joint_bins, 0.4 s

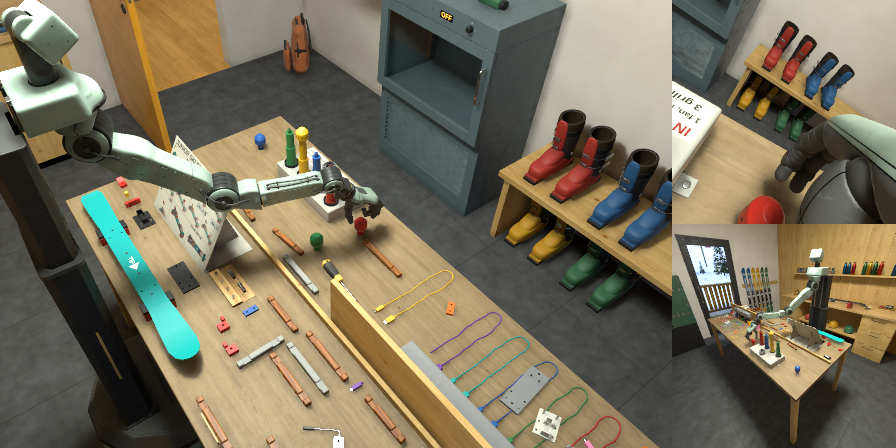R joints 22 44 50 9 -57 -15, 811 -240 906, 0 0 -100, 99 -16 0, 63, tips 19 15 148, 31 98 150, 8 97 150, -13 48 79. Torso joints 705. Base. Camera -78 -1358 2298, 40 58 -71, 82 -57 0

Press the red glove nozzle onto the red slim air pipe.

128 130 105 130 148 124 105 128 132 128 128 122 128 128 122 128 128 128 128 128 128 128 128
